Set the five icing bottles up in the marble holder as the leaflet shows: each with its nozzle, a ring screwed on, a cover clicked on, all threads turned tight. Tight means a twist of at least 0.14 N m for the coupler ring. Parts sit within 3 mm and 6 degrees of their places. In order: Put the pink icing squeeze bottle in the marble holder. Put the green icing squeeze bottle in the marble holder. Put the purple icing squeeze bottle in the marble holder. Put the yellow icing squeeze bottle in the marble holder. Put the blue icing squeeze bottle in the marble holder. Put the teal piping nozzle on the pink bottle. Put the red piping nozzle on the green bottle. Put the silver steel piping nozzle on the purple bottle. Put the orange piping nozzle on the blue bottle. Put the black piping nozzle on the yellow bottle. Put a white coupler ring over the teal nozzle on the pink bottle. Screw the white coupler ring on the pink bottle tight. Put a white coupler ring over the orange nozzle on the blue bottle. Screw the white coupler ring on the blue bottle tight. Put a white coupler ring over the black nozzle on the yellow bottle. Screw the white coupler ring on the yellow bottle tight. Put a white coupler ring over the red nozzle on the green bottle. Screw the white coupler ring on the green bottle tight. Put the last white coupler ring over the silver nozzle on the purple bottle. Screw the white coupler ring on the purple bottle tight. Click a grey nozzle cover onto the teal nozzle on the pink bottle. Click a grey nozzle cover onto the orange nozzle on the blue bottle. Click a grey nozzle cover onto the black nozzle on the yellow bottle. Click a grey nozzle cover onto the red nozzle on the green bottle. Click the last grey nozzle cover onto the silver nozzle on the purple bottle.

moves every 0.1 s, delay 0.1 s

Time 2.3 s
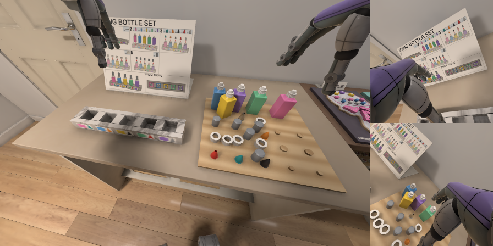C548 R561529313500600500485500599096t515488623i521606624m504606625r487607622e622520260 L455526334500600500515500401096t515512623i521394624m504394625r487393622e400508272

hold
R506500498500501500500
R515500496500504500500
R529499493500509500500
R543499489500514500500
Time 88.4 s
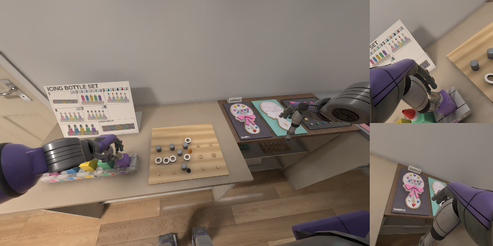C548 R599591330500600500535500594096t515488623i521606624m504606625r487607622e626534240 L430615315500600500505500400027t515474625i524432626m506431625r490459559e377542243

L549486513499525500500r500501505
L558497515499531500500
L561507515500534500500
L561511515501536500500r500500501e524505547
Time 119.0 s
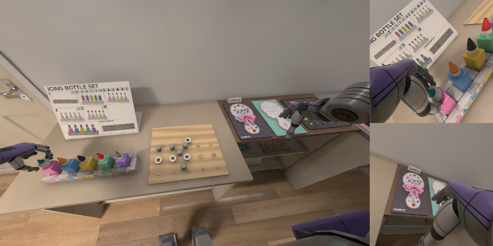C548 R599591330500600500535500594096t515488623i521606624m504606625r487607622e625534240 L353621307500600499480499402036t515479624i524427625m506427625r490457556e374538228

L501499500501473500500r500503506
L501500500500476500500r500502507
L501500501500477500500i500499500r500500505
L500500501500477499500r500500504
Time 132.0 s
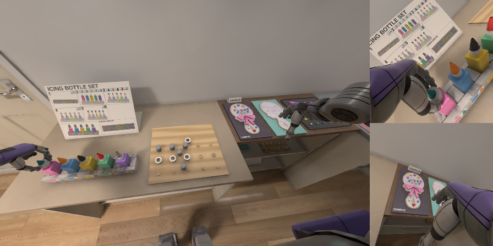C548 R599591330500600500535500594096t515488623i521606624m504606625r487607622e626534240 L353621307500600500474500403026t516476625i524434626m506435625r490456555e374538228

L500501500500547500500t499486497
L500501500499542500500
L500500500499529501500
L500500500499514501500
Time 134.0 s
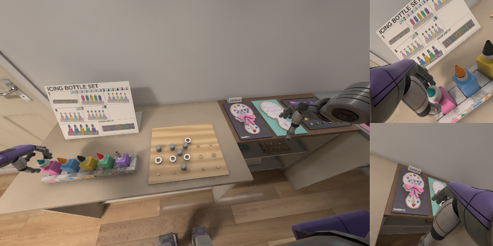C548 R599591330500600500535500594096t515488623i521606624m504606625r487607622e626534240 L353622307500600499506499400040t515481625i524425626m506426625r490460565e374536224

L500500500500477500500
L501500500500476499500
L500500501500474500500
L499500500500472500500
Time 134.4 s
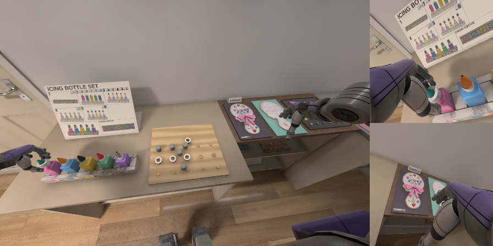C548 R599591330500600500535500594096t515488623i521606624m504606625r487607622e626534240 L354622307501600499539499408039t515481625i524426626m506426625r490460566e374534222

L499499501500472500500
L500500501500465500500
L500500501500455501500
L500500500500447501500e502514528
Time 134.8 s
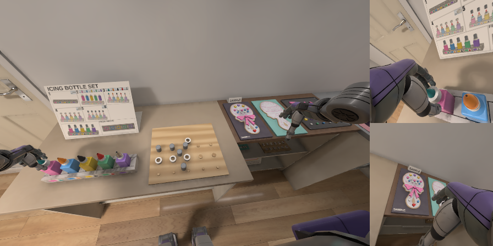C548 R599591330500600500535500594096t515488623i521606624m504606625r487607622e626534240 L353622307501600500576499435039t515481625i524426626m506426625r490460566e374536224

L500500501500444501500
L499499501500444501500
L500501500499444500500
L501501500499450500500
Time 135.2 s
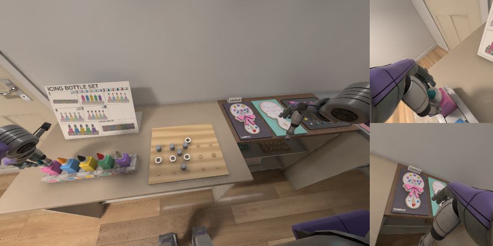C548 R599591330500600500535500594096t515488623i521606624m504606625r487607622e626534240 L353621307500600501600500507039t515481625i524426626m506426625r490460566e376542237

L502501500499459499500
L501501499499473499500
L500500499499487500500
hold
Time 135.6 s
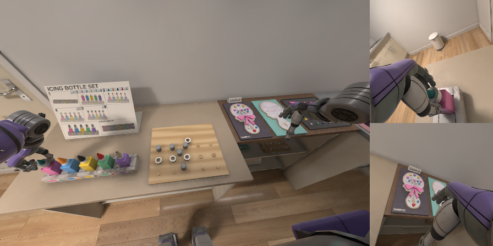C548 R599591330500600500535500594096t515488623i521606624m504606625r487607622e626534240 L353622307500600500583500555039t515481625i524426626m506426625r490460566e380549249

hold
Lt500499500i500502500m500501500
Lt500494500i500506500m500505500
Li500506500m500505500
Lt500495500i500506500m500505500
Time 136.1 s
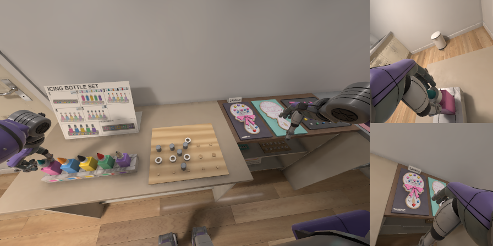C548 R599591330500600500535500594096t515488623i521606624m504606625r487607622e626534240 L353622307500600500583500556036t515479625i524428626m506427625r490460566e380549250

Lt500501500i500507500m500505500
L500500500i500502500m500505500
Lm500505499
hold
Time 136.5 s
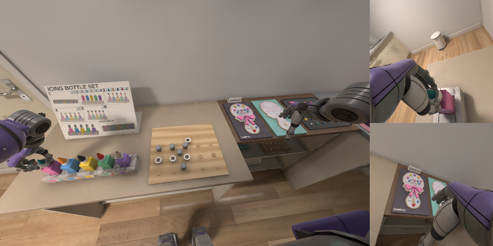C548 R599591330500600500535500594096t515488623i521606624m504606625r487607622e626534240 L353622307500600500583500556030t515479625i524434626m506434626r490460566e380549250

Lt500491499i499506499m500502499
Lt501486497i499509498m500504498r500499498
Lt501489498i499507499m500503499r500500497
L500500500500507500500t501489497i499507498m500504498
L500500500500517500500t501489498i499508498r500500497
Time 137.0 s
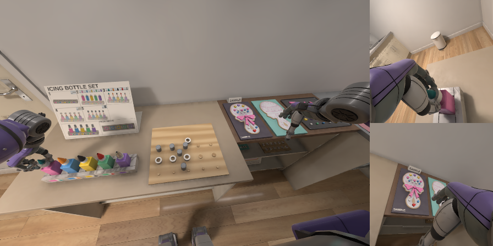C548 R599591330500600500535500594096t515488623i521606624m504606625r487607622e626534240 L353622307500600500583500555027t515477625i524434626m506435625r490460563e380549250

L500500500500531500500r500500497
L500500500500544500500m500504499
L500500499500552499500r500499497
L500501499500555499500t500487497m500505499
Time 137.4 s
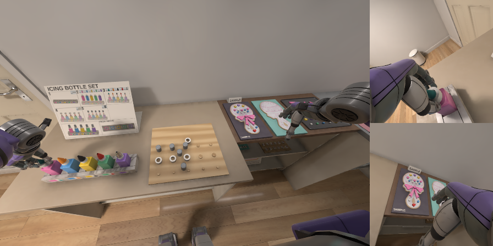C548 R599591330500600500535500594096t515488623i521606624m504606625r487607622e626534240 L353622307499600499600501509027t515477625i524435626m506435625r490460560e377546242

L500500500501556499500t501485496i499509497r500499497
L501500500501555499500t501484496i498510497m500506498r500499498
L501500499501549500500r500499498
L500500499501540500500
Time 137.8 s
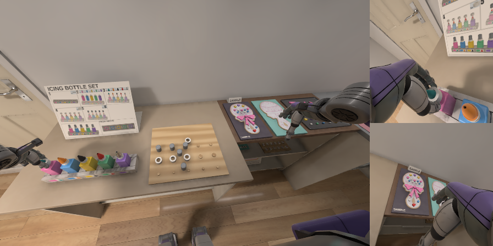C548 R599591330500600500535500594096t515488623i521606624m504606625r487607622e626534240 L353622307500600499577500436027t515476624i524435626m506435625r490458557e374538227

L500501499500534499500r500499499
L500501499500531499500
L499501499500527499500
L499501499500523500500
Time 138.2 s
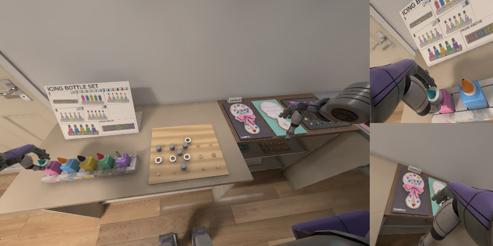C548 R599591330500600500535500594096t515488623i521606624m504606625r487607622e626534240 L354622307500600500538500407026t516476624i524435626m507435625r490457556e374534222

L499501500500522500500
L499501500500522499500
L499501499500525499500
L500500499500529500500
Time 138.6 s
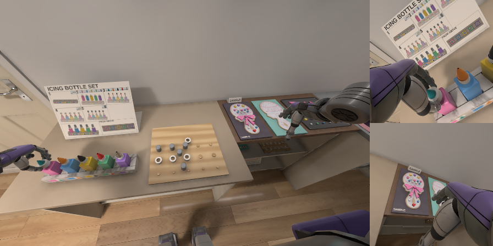C548 R599591330500600500535500594096t515488623i521606624m504606625r487607622e625534240 L353622307500600500507500400026t516476624i524435626m507435625r490457556e374535223

L500500500500531500500
L500500500500534500500
L500501500500541500500
L500501500500548501500e508524545
